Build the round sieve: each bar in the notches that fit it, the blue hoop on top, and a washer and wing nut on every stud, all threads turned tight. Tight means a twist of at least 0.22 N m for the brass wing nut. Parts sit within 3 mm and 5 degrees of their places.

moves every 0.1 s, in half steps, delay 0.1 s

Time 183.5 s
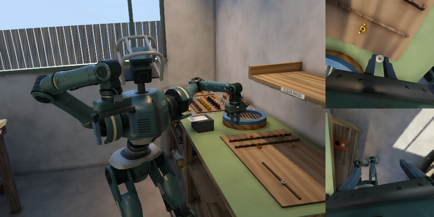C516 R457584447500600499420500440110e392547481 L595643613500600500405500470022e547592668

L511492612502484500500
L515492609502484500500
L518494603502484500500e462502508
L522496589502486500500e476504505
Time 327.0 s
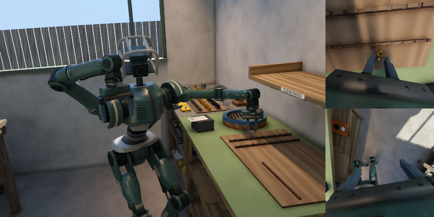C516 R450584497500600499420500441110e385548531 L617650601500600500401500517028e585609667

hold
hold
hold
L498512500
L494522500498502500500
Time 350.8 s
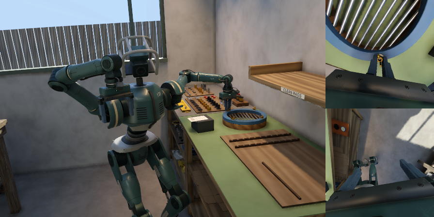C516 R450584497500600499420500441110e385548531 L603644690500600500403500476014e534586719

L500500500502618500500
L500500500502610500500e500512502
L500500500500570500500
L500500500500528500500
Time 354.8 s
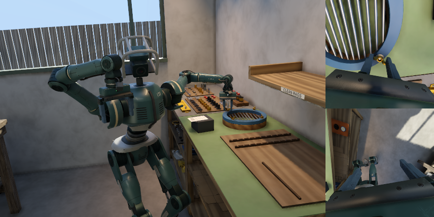C516 R450584497500600499420500441110e385548531 L603645690500600500407500538036e534588719

hold
hold
L500498500500500500500
L500498500500494500510
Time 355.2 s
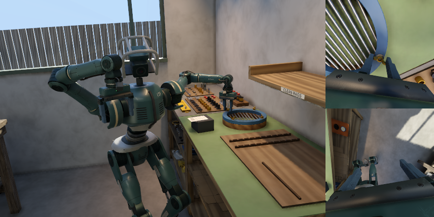C516 R450584497500600499420500441110e385548531 L603645690500600500424500565036e534588719

L500498500500458500500e496502502
L498500500500420500500
L500502500500400500500
L500500500500396500500e500490498
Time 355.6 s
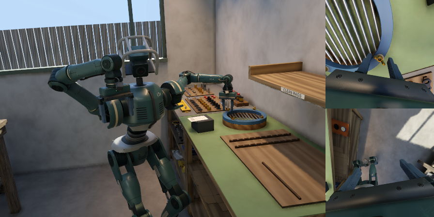C516 R450584497500600499420500441110e385548531 L603645690500600500409500541046e534588719

L500498500498394500500
L500500500498394500500
L500500500500394500500e500488498
L500500500500394500500
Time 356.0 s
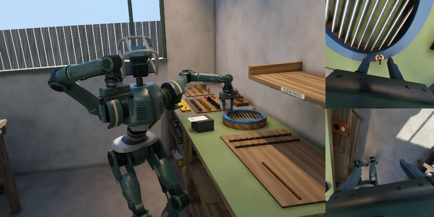C516 R450584497500600499420500441110e385548531 L603645690500600500405500468046e534585719

L500500500500394498500e496494500
L500500500500394498500
L500500500498394500500
L500500500498396500500
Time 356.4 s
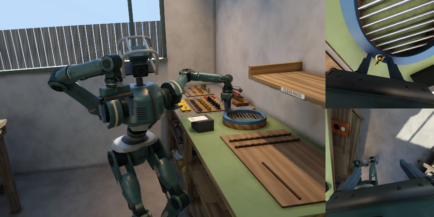C516 R450584497500600499420500441110e385548531 L603645690501600501454501411046e534584719

L500500500498394500500e498490498
L500500500500394500500
L500500500500394500500
L500500500500394500500e500484496
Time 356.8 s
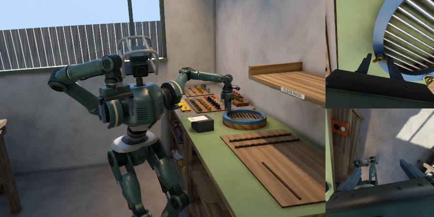C516 R450584497500600499420500441110e385548531 L603645690500600500527500404046e534581718

L500500500498396500500
L500500500498394500500
L500500500498394500500e500484494
L500500500500400500460
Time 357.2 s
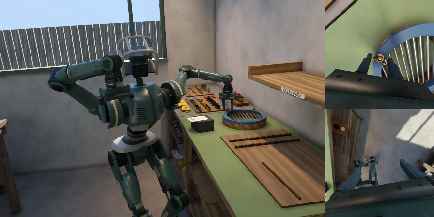C516 R450584497500600499420500441110e385548531 L603645690500600500585500448046e534577717

L500500500500436500460
L500500500500476500460
L500500500
L500500500500508500500
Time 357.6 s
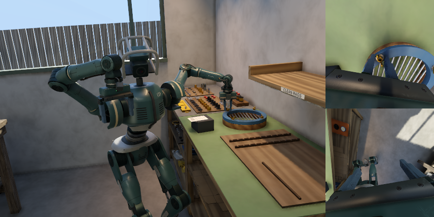C516 R450584497500600499420500441110e385548532 L603644690500600500600500492023e534574716

L500500500500546500500
L500500500500590500500e499520508
L500500500502612500500
L500500500502618500500e500524508
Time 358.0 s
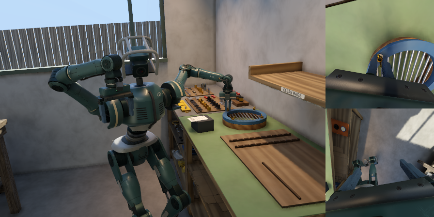C516 R450584497500600499420500441110e385548532 L603645690500600500593500462014e534576716

L500500500502618500500
L500500500502618500500
L500500500502618500500e498518506
L500500500502618500500
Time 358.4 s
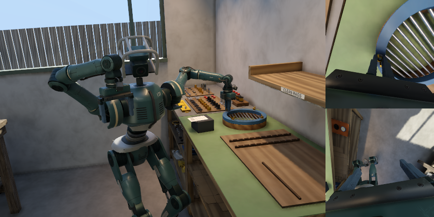C516 R450584497500600499420500441110e385548531 L603645690500600500534500406014e534580718

L500500500502618500500
L500500500502616500500e498516504
L500500500502618500500
L500498500502618500500
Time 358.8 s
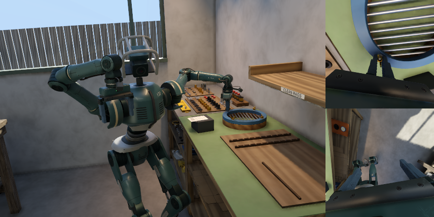C516 R450584497500600499419500441110e385548531 L603645690500600500453500412014e534583719

L500498500502618500500e498516504
L500498500500610500500
L500498500500570500500
L500498500500528500500
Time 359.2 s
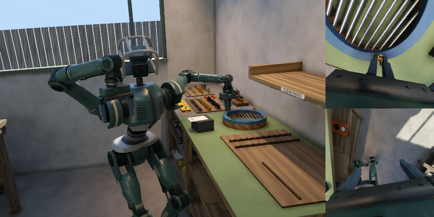C516 R450584497500600499420500441110e385548531 L603645690500600500403500474014e534587719

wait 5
L500496500
hold
hold
L500496500500454500532
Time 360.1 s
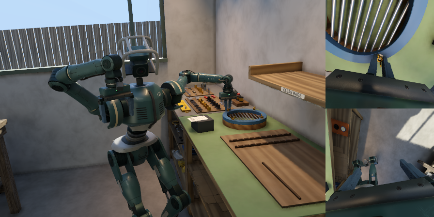C516 R450584497500600499420500441110e385548531 L603645690500600500401500486014e534587719

L500496500500408500500e502492498
L500496500500384500500
L500500500498382500500
L500502502498382500500e498488498
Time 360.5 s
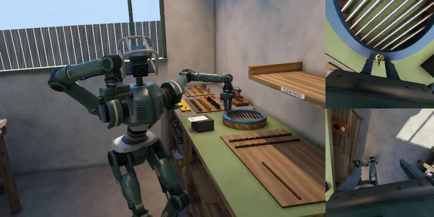C516 R450584497500600499420500441110e385548531 L603644690500600500427500431036e534585719

L498502500500382500500
L498502500500382500500
L500500500500384500500e500486496
L500500500498382500500
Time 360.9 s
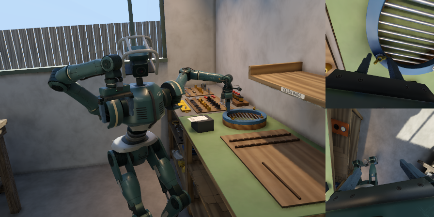C516 R450584497500600499420500441110e385548531 L603644690500600501502501400046e534581718

L500500500498382500500
L500500500500382500500e500484496
L500500500500384500500
L500500498498384500500
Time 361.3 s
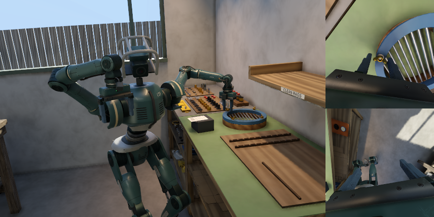C516 R450584497500600499420500441110e385548532 L603644690500600501576500435046e534578717

L500500500498390500460e500482494
L500500500500428500460
L500500502500472500460
L500500500500496500466
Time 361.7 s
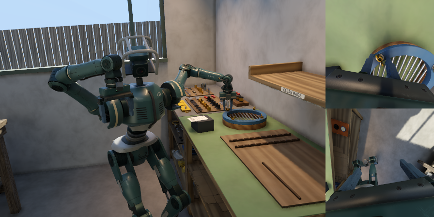C516 R450584497500600499420500441110e385548531 L603644690500600500600500492030e534575716

L500500500500508500500
L500500500500544500500
L500500500502582500500
L500500500502602500500e497520508
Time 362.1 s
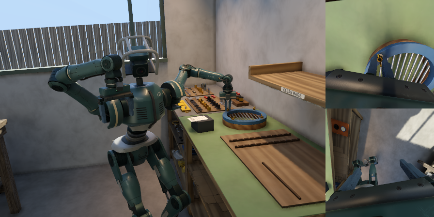C516 R450584497500600499420500441110e385548531 L603644690500600500596500473014e534575716

L500500500500604500500
L500500500500604500500
L500500500502606500500e498518506
L500500500502606500500
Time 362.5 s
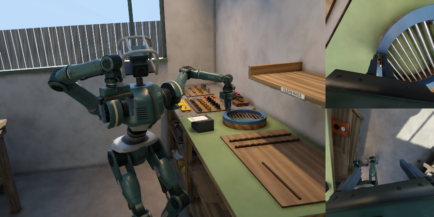C516 R450584497500600499420500441110e385548531 L603644690500600500553500415014e534579717

L500500500502608500500
L500500500500606500500e500516504
L500500500502606500500
L500500500502606500500
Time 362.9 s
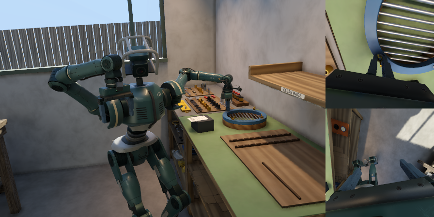C516 R450584497500600499420500441110e385548531 L603645690500600500479500402014e534582718

L500500500502606500500e498516504
L500500500502606500500
L500500500500606500500
L500500500500606500500e500510502
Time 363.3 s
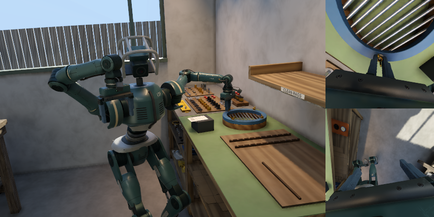C516 R450584497500600499420500441110e385548531 L603645690500600500418500443014e534585719

L500500500502606500500
L500500500502606500500e502514502
L500500500502606500500
L500500500500606500500
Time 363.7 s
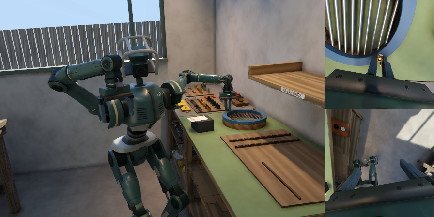C516 R450584497500600499420500441110e385548531 L603645690500600500401500514014e534587719

L500500500500604500500e500510502
L500500500502588500500
L500500500502572500500
L500500500502560500500
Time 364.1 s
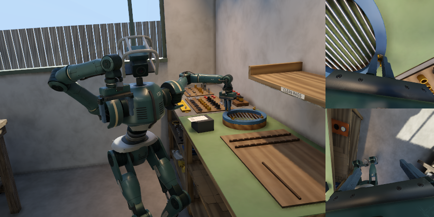C516 R450584497500600499420500441110e385548531 L603645690500600500432500573014e534589720

L500500500500550500500e502508500
L500498500500532500500
hold
hold
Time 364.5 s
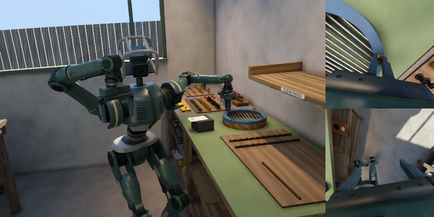C516 R450584497500600499420500441110e385548531 L603645690500600500456500590014e534590720

hold
L500498500500516500500
L500498500500532500500
L500498500500540500500
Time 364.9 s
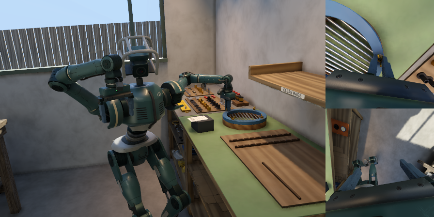C516 R450584497500600499420500441110e385548531 L603645690500600500462500593014e534590720

L500498500502538500500
L500498500500526500500
L500498500500512500500
hold
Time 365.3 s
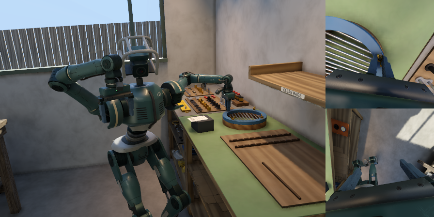C516 R450584497500600499420500441110e385548532 L603645690500600500482500598014e534590720

hold
L500498500500502500514
hold
hold
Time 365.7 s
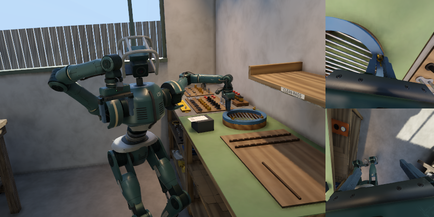C516 R450584497500600499420500441110e385548532 L603644690500600500482500598024e534590720

hold
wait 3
L500502500
hold
L500502500
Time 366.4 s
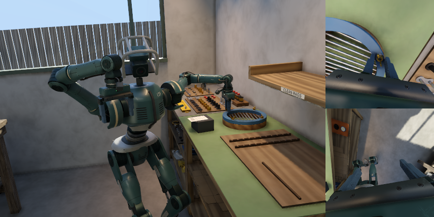C516 R450584497500600499420500441110e385548531 L603645690500600500483500599028e534590720

hold
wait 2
L498482500
L494462498e500502500
L482450493e490496503
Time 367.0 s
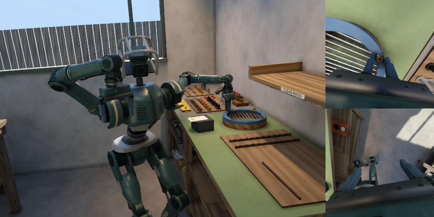C516 R450584497500600499420500441110e385548531 L603644690500600500483500599028e534590720

L469444486e486492503
L453440479
L440436472500500500540
L440440472500500500540
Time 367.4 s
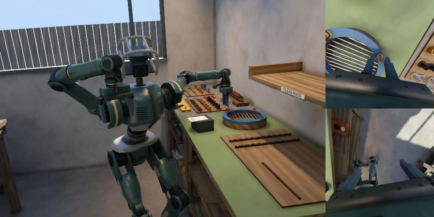C516 R450584497500600499420500441110e385548531 L597632687500600500483500599028e531589720

L448448475500500500540
L463462482500500502540
L473474490500502502540
L488488495498500502540
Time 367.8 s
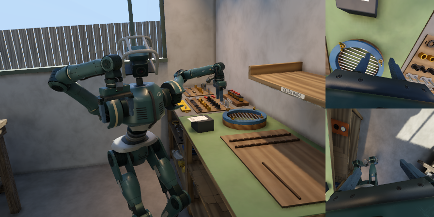C516 R450584497500600499420500441110e385548531 L586621682501600501483499598058e526586721

L496498498498500500540
L500500500500500500535
L500500500
hold
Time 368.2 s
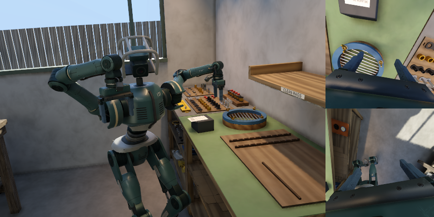C516 R450584497500600499420500441110e385548531 L585620681501600500483500599094e525586721

hold
hold
hold
hold
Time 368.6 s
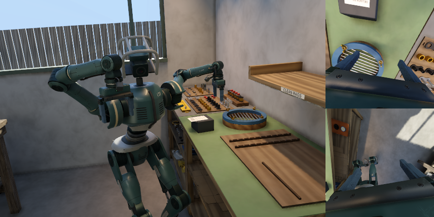C516 R450584497500600499420500441110e385548531 L585620681501600501483499599110e525586721

hold
hold
hold
hold
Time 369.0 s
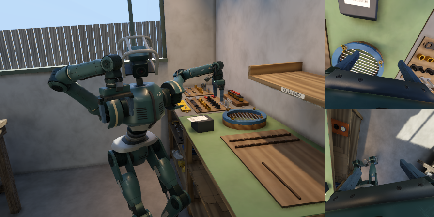C516 R450584497500600499420500441110e385548531 L585620681500600501483500599110e525586721

hold
hold
hold
hold
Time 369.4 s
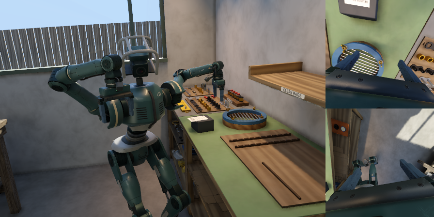C516 R450584497500600499420500441110e385548531 L585620681500600501483500599110e525586721

done
